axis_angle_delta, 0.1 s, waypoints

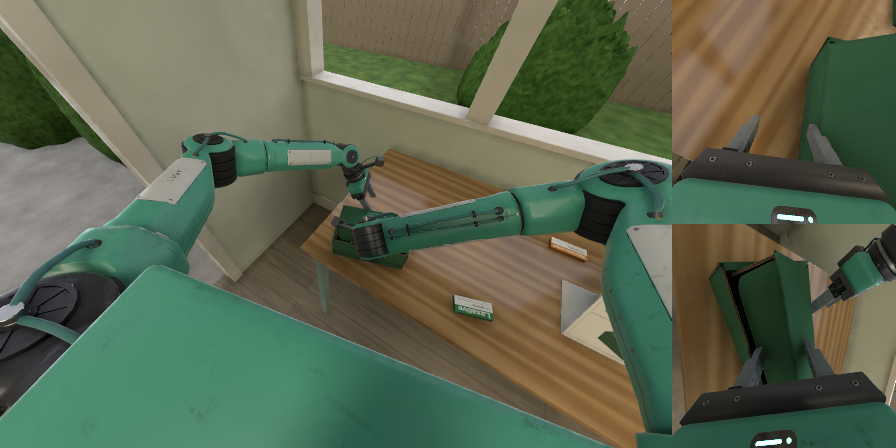R 535 61 132, 65 6 -76, 75 7 65, 58. L 702 104 83, 4 -50 -87, -100 -9 0, 70. Base. Camera 126 27 686, 57 21 -79, 35 -94 0

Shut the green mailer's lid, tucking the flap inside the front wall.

right position: -0.8 -0.1 -0.9; rotation: -0.10 1.00 -0.01 4.2; gripper: 7.0
left position: 0.0 0.0 0.0; rotation: 0.89 -0.05 -0.46 0.6; gripper: 7.0
base: 0.0 0.0 0.0
